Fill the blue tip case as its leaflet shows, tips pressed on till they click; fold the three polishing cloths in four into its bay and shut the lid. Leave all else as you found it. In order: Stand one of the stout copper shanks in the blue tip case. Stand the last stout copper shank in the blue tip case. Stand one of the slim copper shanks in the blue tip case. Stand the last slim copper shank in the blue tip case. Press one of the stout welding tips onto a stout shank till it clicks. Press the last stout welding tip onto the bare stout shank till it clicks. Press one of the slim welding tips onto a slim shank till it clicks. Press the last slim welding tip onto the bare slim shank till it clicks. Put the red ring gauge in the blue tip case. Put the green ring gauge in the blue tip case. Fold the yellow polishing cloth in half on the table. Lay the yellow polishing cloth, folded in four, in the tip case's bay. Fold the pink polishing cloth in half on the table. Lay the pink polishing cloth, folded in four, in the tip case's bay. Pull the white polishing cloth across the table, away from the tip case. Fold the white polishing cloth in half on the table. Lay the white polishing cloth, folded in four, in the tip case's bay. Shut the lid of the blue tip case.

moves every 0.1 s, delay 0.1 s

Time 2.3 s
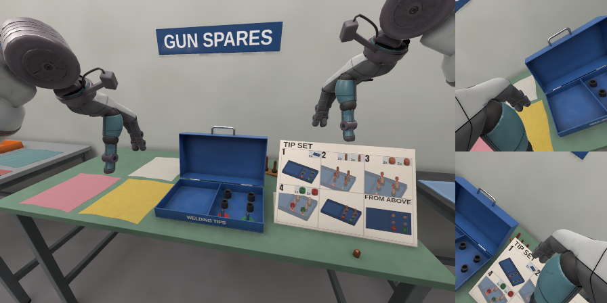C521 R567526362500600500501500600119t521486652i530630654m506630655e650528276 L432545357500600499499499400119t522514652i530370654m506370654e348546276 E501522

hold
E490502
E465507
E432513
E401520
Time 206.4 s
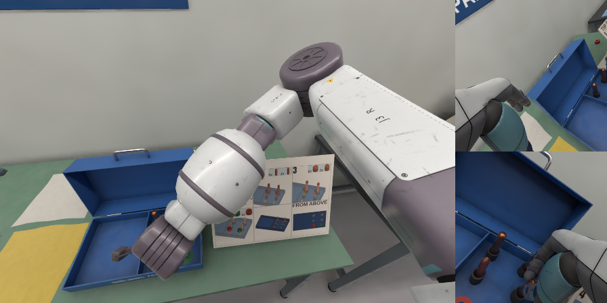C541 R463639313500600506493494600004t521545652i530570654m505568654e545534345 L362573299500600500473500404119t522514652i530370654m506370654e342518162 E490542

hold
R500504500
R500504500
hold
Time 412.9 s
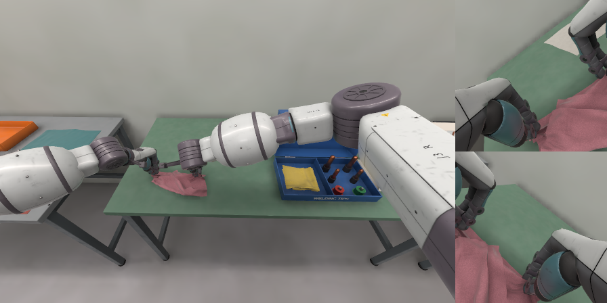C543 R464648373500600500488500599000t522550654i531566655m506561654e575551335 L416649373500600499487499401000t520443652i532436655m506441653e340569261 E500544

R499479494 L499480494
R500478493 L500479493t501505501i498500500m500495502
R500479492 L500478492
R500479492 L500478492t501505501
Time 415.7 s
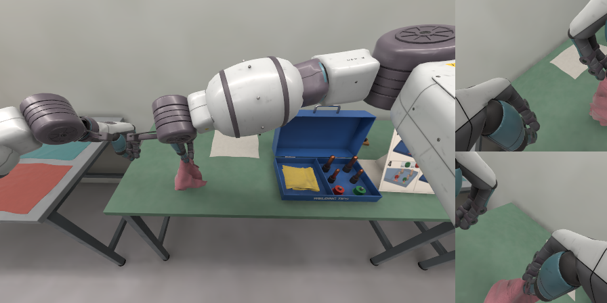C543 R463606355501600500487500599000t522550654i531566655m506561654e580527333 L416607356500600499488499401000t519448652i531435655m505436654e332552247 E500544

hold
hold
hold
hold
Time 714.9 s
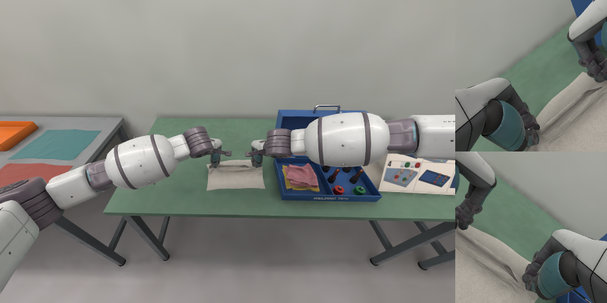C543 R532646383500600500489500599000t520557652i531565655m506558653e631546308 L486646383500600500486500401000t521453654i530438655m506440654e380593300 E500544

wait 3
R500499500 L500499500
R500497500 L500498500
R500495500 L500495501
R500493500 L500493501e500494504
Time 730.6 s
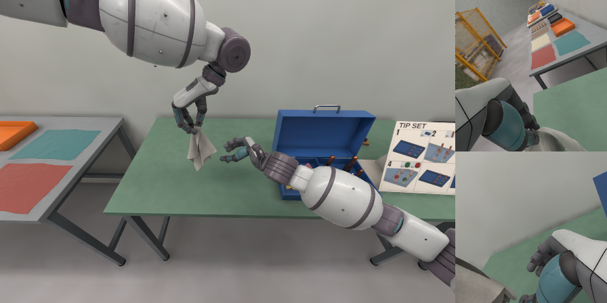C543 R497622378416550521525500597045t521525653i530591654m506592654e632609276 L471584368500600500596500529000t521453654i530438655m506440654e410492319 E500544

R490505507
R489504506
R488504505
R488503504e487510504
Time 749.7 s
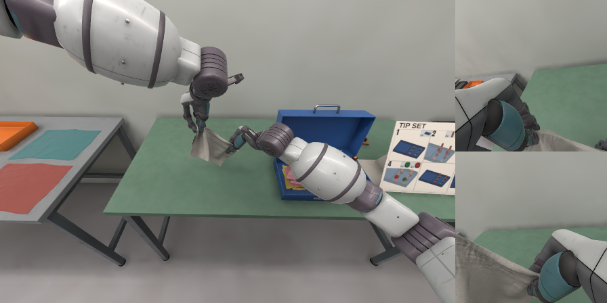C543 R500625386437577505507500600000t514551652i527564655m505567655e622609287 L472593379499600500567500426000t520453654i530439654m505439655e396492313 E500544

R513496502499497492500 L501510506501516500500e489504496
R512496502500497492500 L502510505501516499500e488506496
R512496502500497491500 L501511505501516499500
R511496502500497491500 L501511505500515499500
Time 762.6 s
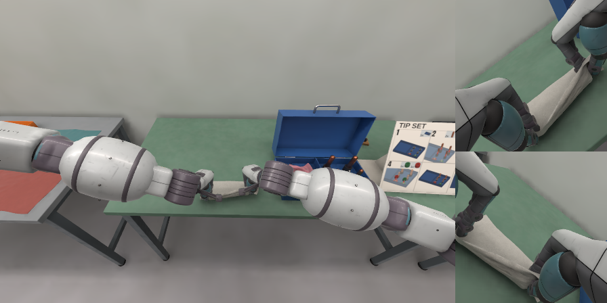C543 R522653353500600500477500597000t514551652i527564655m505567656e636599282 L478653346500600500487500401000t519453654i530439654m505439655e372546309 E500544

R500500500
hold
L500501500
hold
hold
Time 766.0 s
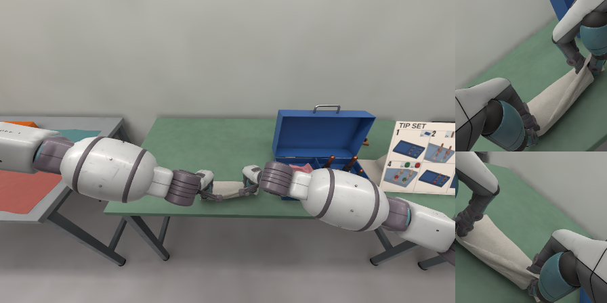C543 R522653352500600500477500597000t515552652i531560654m505567656e636599281 L478654345500600499488500401000t519453654i530439654m505439655e372547309 E500544

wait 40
R500500498t509518493i498490495m502492495 L500500498t504478492i499512495m501505497
R500500496t507499499i499508501m501507499 L500500497t503497497i500491502m500489500
R500500495t507476501i500528501m501521500 L500500496t502519500i500474502m500473501
R500500495t508472502i500533501m500525500 L499500496t502526500i500468502m500468501
R500500496t504470501i499529500m500519499 L499500496t501527501i500473499m500477500
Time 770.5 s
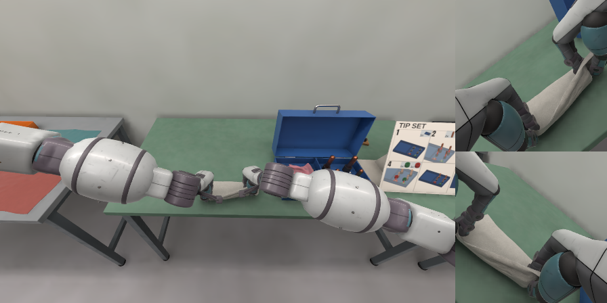C543 R522653351500600500477500597004t518548652i531569655m506575655e636599281 L478654344500600500488500401004t520455653i530432656m505428655e372547309 E500544

R499500496t500485500i499514499m500511499 L500500496t500513500i500485498m500489499
R499500496i499504500 L501500495
R500500495t499499500m500502500 L500500495
R500500496 L500500496
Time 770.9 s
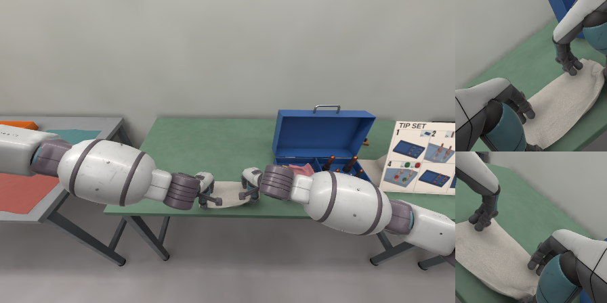C543 R522653349500600500477500597056t521520653i530596655m506595654e636599280 L478654343500600500488500401054t521480654i530405655m505405655e371548309 E500544

R500500496 L500500496e500497501
R500500496 L500500496
R500500495 L500500496
R500499495 L500500496
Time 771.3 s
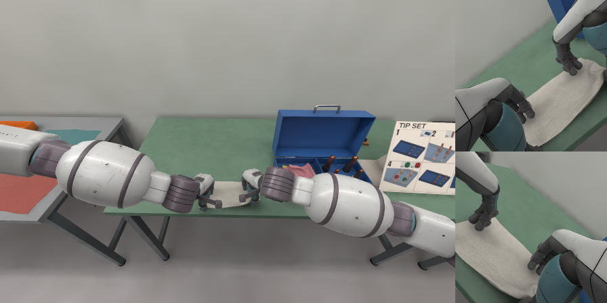C543 R522653347500600500477500597056t521520653i530596655m506596654e637599279 L478654340500600500488500401055t521480654i530404655m505404655e371547308 E500544

R500500495 L500500496
R500500496 L500500496
R500501496 L500500496
R500500493 L500500495
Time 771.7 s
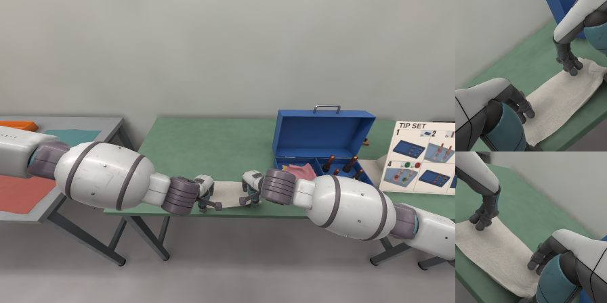C543 R522653345500600500477500597056t521520653i530596655m506596654e638599279 L478654339500600500488500401055t521480654i530404655m505404655e371548308 E500544

R500500490 L500500494
R500500489 L500499494
R500500489 L500498496
R500499489 L500496497
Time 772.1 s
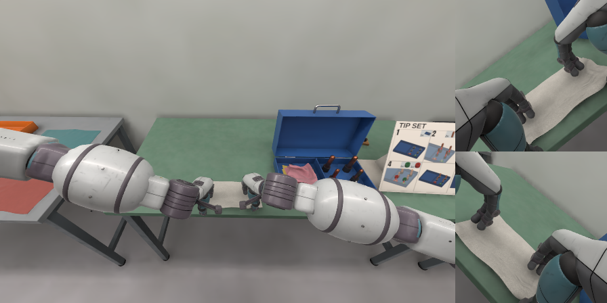C543 R522653342500600500477500597056t521520653i530596655m506596654e638600277 L478653337500600500488500401055t521480654i530404655m505404655e370548308 E500544

R500499488 L500494497
R500497489 L500490498e500492500
R500496489 L500487498e498490499
R500492490 L500482499e497488498
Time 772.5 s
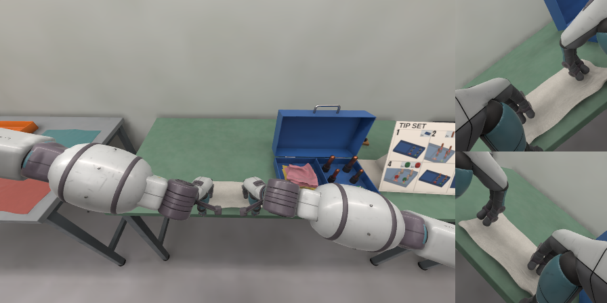C543 R522652337500600500477500597056t521520653i530596655m506596654e640600276 L478651335500600500488500401055t521480654i530404655m505404655e370547307 E500544

R500489492 L500479500e496486498
R499481495 L500476500e497484498
R499474497 L500477500500500500500e496484497
R500469499 L500479500e496486497
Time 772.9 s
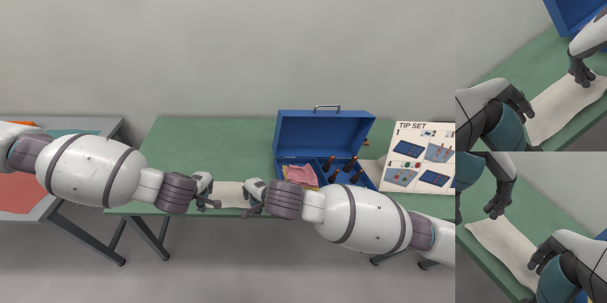C543 R522647333500600500477500597055t521520653i530596655m506596654e640598276 L478642335500600500488500401055t521480654i530404655m505404655e368541306 E500544

R500470500 L500482500e496489497
R500476500 L500487500e498492498
R500482500 L500491501e499493499
R500492500
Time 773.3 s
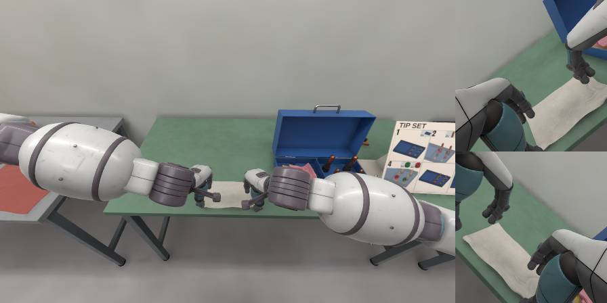C543 R522635333500600500477500597055t521520653i530596655m506596654e641594279 L478634335500600500488500401055t521480654i530404655m505404655e367536305 E500544

hold
hold
hold
R502498500 L501500500500501500500
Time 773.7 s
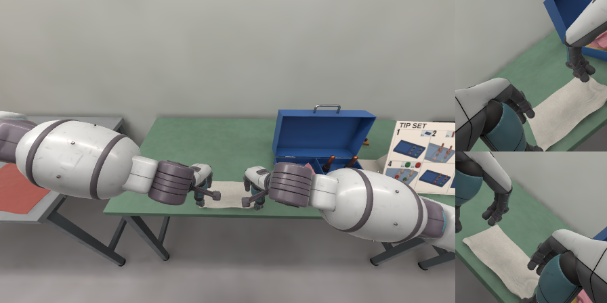C543 R522633333500600500477500597055t521520653i530596655m506596654e641593280 L478633335500600500488500401055t521480654i530404655m505404655e367535305 E500544

R505495500 L502500501500503500500t500504500i500496500m500496500
R510489501 L503500502500506500500t500507500i500494500m500493500
R515485501500499500500 L504501503500509500500t500506500
R519481501 L505501505500511500500
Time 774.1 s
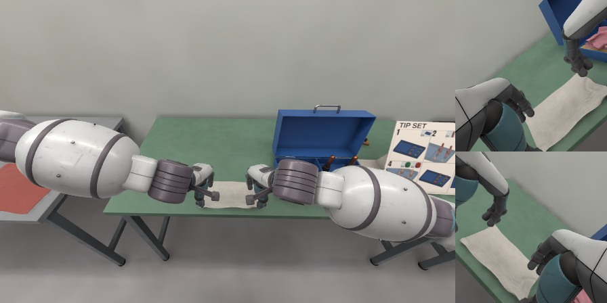C543 R525630333500600500477500597055t521520653i530596655m506596654e642591279 L479634336500600500481500402064t521484654i530400655m505399655e367535305 E500544

R522479501500499500500 L506501505500512500500e498493498
R522477502 L507501505500513500500i500499500e499491499
R522478501500499500500 L507501505500514500500e500492499
R523479501500499500500 L506502505500513500500e499494499
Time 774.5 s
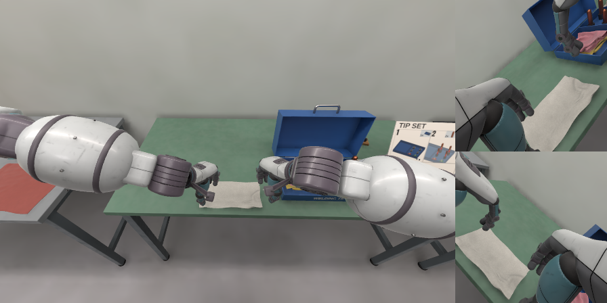C543 R535620334500600500475500597055t521520653i530596655m506596654e652580273 L482635338499600499461499408068t521486654i530398655m505398655e367532304 E500544

R524479501500499500500 L506501506501513499500e500494499
R525483501 L506501505500513499500
R526487501500499500500 L507501505500513500500
R529491501 L507501505500513500500
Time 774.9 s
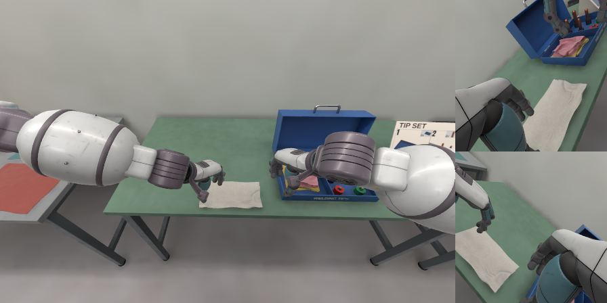C543 R544613334500600500474500597055t521520653i530596655m506596654e658573267 L484635340500600500446500416068t521486654i530398655m505398655e367529304 E500544

R531495500 L507501505500513500500e501497501
R531497500 L506501505500513500500e498504499
R531498500500499500500 L506501505500513499500e502499501
R531499500 L506501506500513499500e506491504
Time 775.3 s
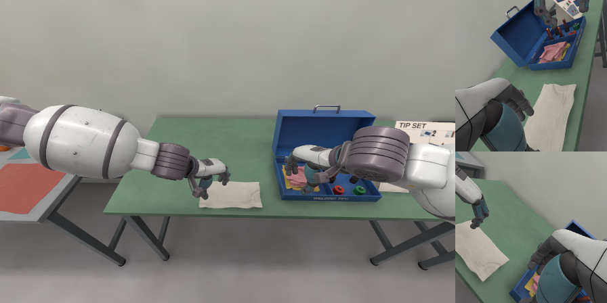C543 R559611335500600501473499596055t521520653i530596655m506596654e667561251 L488636343500600500429500430068t521486654i530398655m505398655e368528305 E500544

R532499500 L507501506500513500500e506491505
R533499500 L507502505500513500500e507497505
R532498500 L507501505500513500500e507498505
R531498500500499500500 L506502505499513500500e506499505
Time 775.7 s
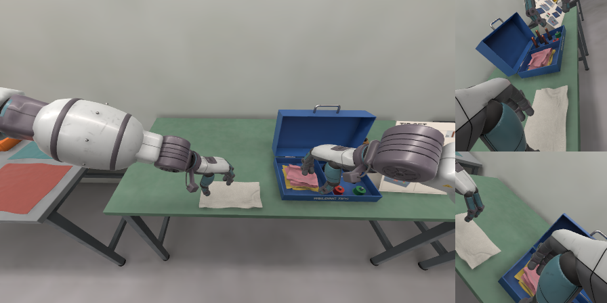C543 R570610335500600501473499596055t521520653i530596655m506596654e670554241 L490636345500600501418500443068t521486654i530398655m505398655e370526307 E500544

R531498500 L506503505499512500500e507498506
R532499500 L507505505500512500500e511497508
R532499500 L508506505500513500500e512498509
R532498500500499500500 L509506505500513500500e512500509
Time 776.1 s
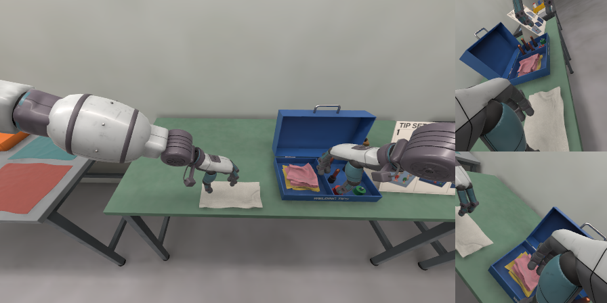C543 R584610335500600501472499596055t521520653i530596655m506596654e673544229 L493638347500600500409500459068t521486654i530398655m505398655e374525310 E500544

R532499500 L508508504500513500500e509506508
R532498500 L508506505500513500500e508511507
R532499500 L507508504500513500500e505515506
R531498500500499500500 L508507505500513500500
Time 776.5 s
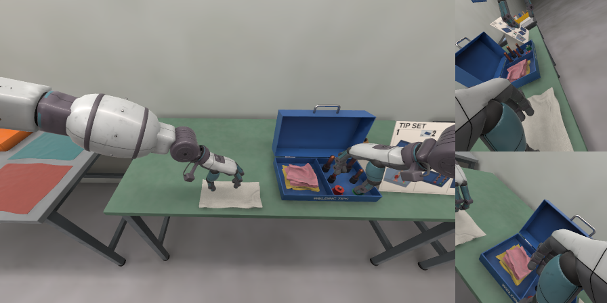C543 R597609335500600501471500596055t521520653i530596655m506596654e673536220 L496641349500600500403500477068t521486654i530398655m505398655e378527314 E500544

R531499500 L508509504500513500500
R532498500 L508510505500511500500
R532498500 L506515503500509500500
R528499500 L504519502500507500500
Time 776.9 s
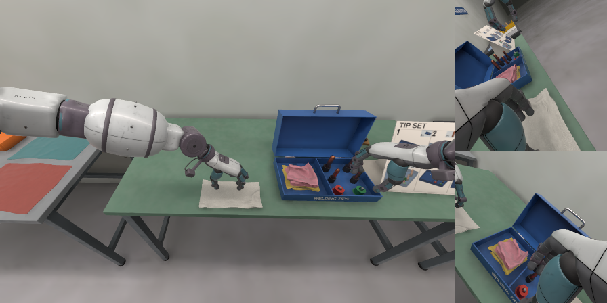C543 R611608335500600501470500595055t521520653i530596655m506596654e673529212 L500644350500600500400500495068t521486654i530398655m505398655e381535316 E500544

R524499500 L502521501e505516503
R517499500500499500500 L501517501e505509503
R511499500 L500511501501501500500e504506502
R505500500 L500506500e502504501
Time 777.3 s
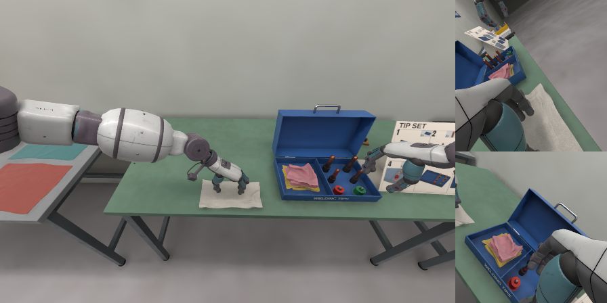C543 R620608335500600501469499595055t521520653i530596655m506596654e672525208 L501652351500600500400500500068t521486654i530398655m505398655e383542317 E500544

hold
hold
hold
R500500500
L500502500
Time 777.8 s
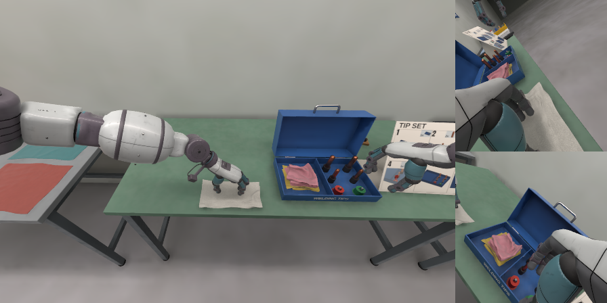C543 R620608335500600501469499595055t521520653i530596655m506596654e672525208 L501653351500600500400500500068t521486654i530398655m505398655e384544318 E500544

L500504500
L500504500
L500504500
L500504500
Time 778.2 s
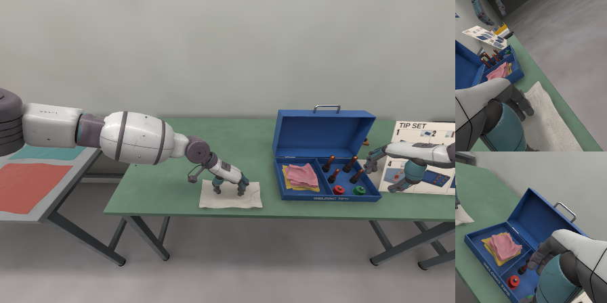C543 R621608335500600501469500595055t521520653i530596655m506596654e672525208 L501654351500600500400500500068t521486654i530398655m505398655e384544318 E500544

L500504500
L500504500
L500504500
L500504500
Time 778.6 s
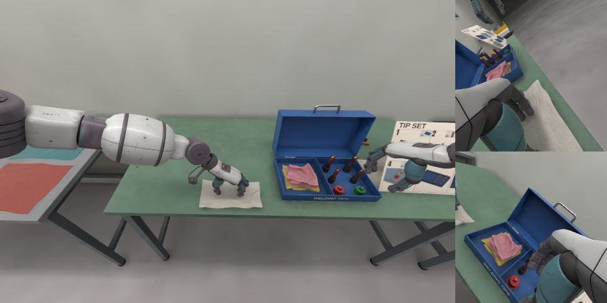C543 R621608335500600501469500595055t521520653i530596655m506596654e672525208 L501656351500600500400500500068t521486654i530398655m505398655e384546318 E500544

L500504500
L500505499
hold
hold
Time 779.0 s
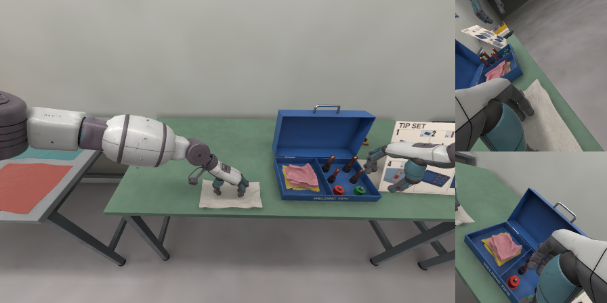C543 R621608335500600501469499595055t521520653i530596655m506596654e672525208 L501657351500600501400500500068t521487653i530398655m505398655e384547318 E500544

Lt501499500m501500500
L499505500
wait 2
L500504500
Lt501499499
hold
Lt501499499i499499499m499499500
Lt501499500
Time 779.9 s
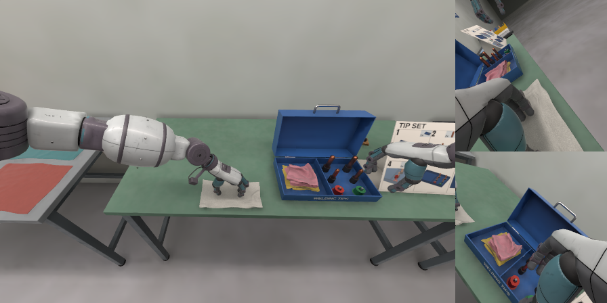C543 R621608335500600501469499595055t521520653i530596655m506596654e672525208 L501657351500600500400500500068t521486653i530398655m506398654e384547318 E500544

hold
hold
Lt500495501i501504501m500503501
L499504499t500494501i501505501m500505501
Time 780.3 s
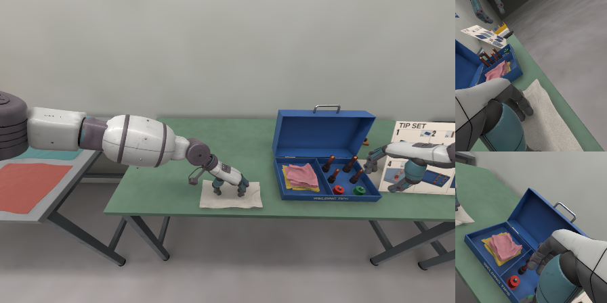C543 R621608335500600501469499595055t521520653i530596655m506596654e672525208 L501657351500600501400500500068t521486653i529397654m506398654e384547318 E500544

Li501505500m500505500
L499505500i500505500m500505500
Lt500496500i500505500m500505500
Li500505500m500505500
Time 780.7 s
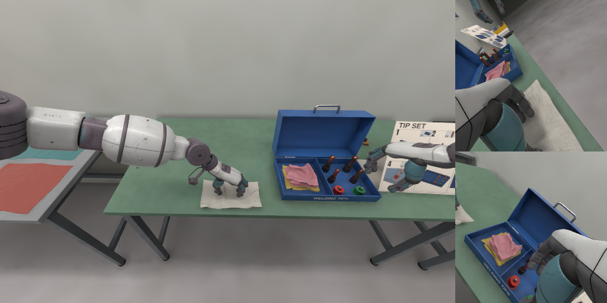C543 R621608335500600501469499595055t521520653i530596655m506596654e672525208 L501657351500600501400500500060t521483653i530403654m506403654e384546318 E500544

Lt500496500i500505500m500505500
L499504499t500495500i500505500m500505500
Li500504500m500505500
Lt501495500i500504500m500505500
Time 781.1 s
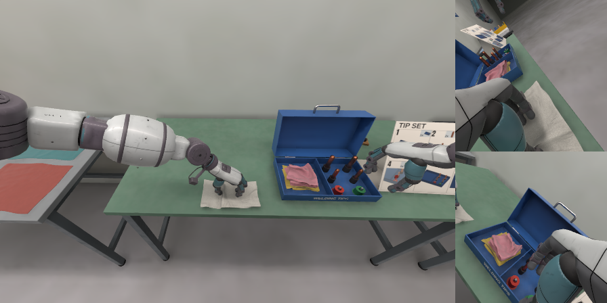C543 R621608335500600501469499595055t521520653i530596655m506596654e672525208 L501657351500600501400500500052t521481654i530408654m506409654e384546318 E500544

Lt501494500i500504500m500505500
L500505500i500504500m500505500
Lt501494500i500504500m500505500
Lt500493499i500504500m500505500
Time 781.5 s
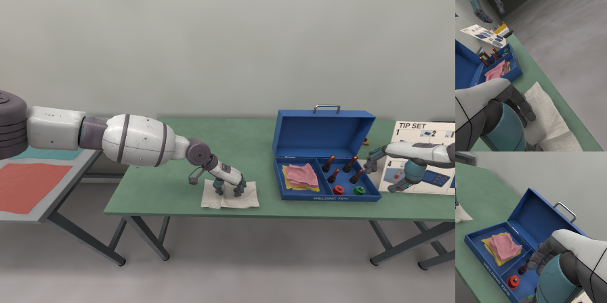C543 R621608335500600501469499595055t521520653i530596655m506596654e672525208 L501657351499600501400499500044t521478654i530412654m506415654e384546318 E500544

L499504500i500504500m500505500
Lt500493500i500504500m500505500
Lt500495500i500504500m500505500
L499505499t500495500i500504500m500505500
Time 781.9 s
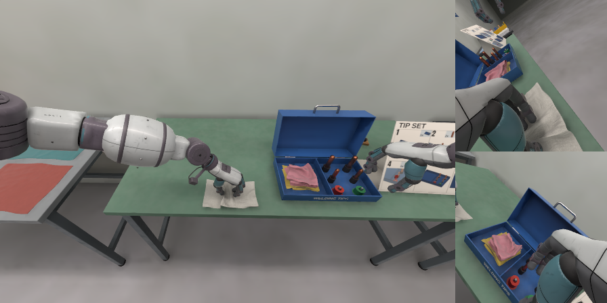C543 R620608335500600501469499595055t521520653i530596655m506596654e672525208 L501657351500600500400500500031t521472653i530418654m506422655e384547318 E500544

L500505499t500494500i500504500m500505500
Li500504500m500505500
L500504500t501493500i500504501m500505500
Lt501492500i500504501m500506500
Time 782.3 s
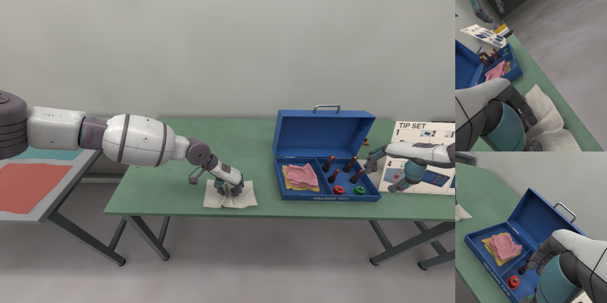C543 R621608335500600501469499595055t521520653i530596655m506596654e672525208 L501657351499600501400499500024t521469654i530422654m506427655e384546318 E500544

Lt501492500i500505500m500506500
Lt500493500i500506500m500506500
L499505499t500493500i500506500m500506500
Lt500492499i500506499m500505499
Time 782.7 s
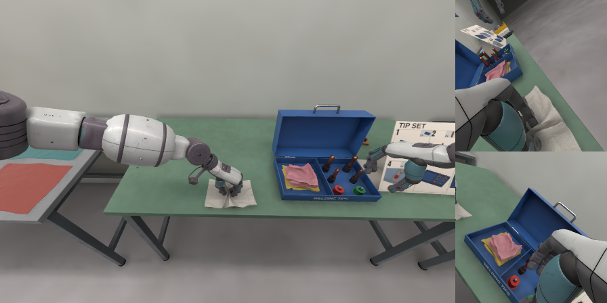C543 R620608335500600501469499595055t521520653i530596655m506596654e672525208 L501657351500600500400500500011t521463654i530428655m506434655e384547318 E500544

Lt500491499i500507499
L500505500t500490499i500506500
hold
Li500505499
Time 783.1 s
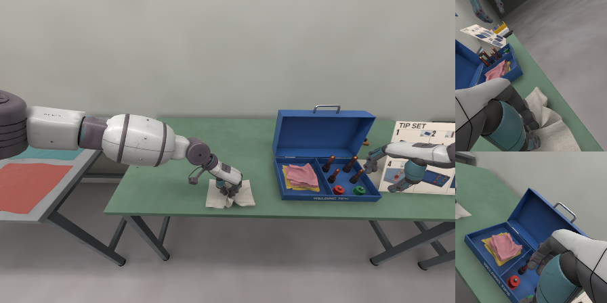C543 R621608335500600501469499595055t521520653i530596655m506596654e672525208 L501657351499600501400499500001t521458654i530435655m505438655e384546318 E500544

L500504499t501486496i500507497m501504498
Lt502477493i499513495m501507497
Lt503470489i499517493m501510496
L500505500t503471489i499517493
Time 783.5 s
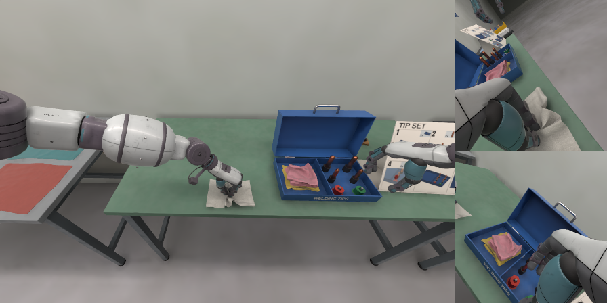C543 R621608335500600501469499595055t521520653i530596655m506596654e672525208 L501657351499600501400499500000t521456654i530437655m506438655e384546318 E500544

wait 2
L499504499
hold
Lm501508495
L499505500
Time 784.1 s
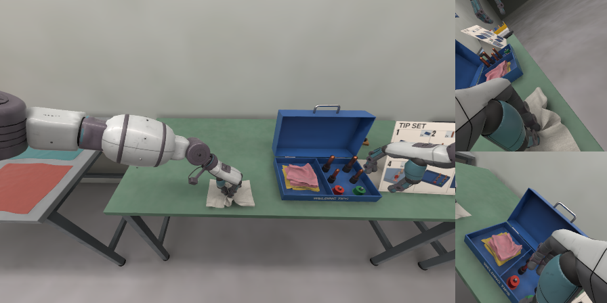C543 R621608335500600501469499595055t521520653i530596655m506596654e672525208 L501657351500600501400500500000t521455654i531438655m506439655e384547318 E500544

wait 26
L499503499
L499501499
L500497499
L500492500
L500487500
